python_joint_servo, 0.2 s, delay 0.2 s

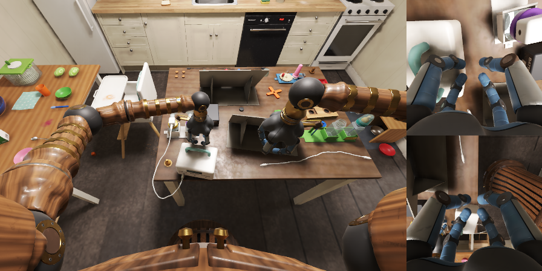R joints 69 89 -102 141 80 -83 -63, 448 -269 328, 0 0 -100, -71 71 0, 26, tips 0 -23 179, 23 0 179, 0 23 179, -23 0 178. L joints 28 64 -101 96 -118 83 106, 615 14 123, 1 1 -100, 84 54 1, 39, tips 0 28 179, 31 -8 178, 6 -31 178, -26 1 179. Torso joints 588. Base. Head 0 57. Camera 111 -3 939, 54 0 -84, 0 -100 0
right.servo_j([1.208, 1.551, -1.779, 2.458, 1.390, -1.453, -1.092])
right.gripper.move(0.026)
right.move_thumb(0.000, -0.023, 0.179)
right.move_index(0.023, 0.000, 0.179)
right.move_middle(0.000, 0.023, 0.179)
right.move_ring(-0.023, 0.000, 0.178)
left.servo_j([0.490, 1.112, -1.768, 1.681, -2.065, 1.446, 1.842])
left.gripper.move(0.039)
left.move_thumb(0.000, 0.028, 0.179)
left.move_index(0.031, -0.008, 0.178)
left.move_middle(0.006, -0.031, 0.178)
left.move_ring(-0.026, 0.001, 0.179)
torso.move(0.588)
base.move(0.000, 0.000, 0.000)
head.move(0.001, 0.999)

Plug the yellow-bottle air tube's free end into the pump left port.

right.servo_j([1.206, 1.550, -1.780, 2.452, 1.391, -1.453, -1.096])
left.servo_j([0.609, 1.164, -1.754, 1.857, -2.018, 1.526, 1.905])
left.gripper.move(0.040)
left.move_thumb(0.000, 0.027, 0.179)
left.move_index(0.029, -0.002, 0.180)
left.move_middle(0.002, -0.031, 0.180)
left.move_ring(-0.027, 0.000, 0.179)
head.move(-0.002, 0.999)
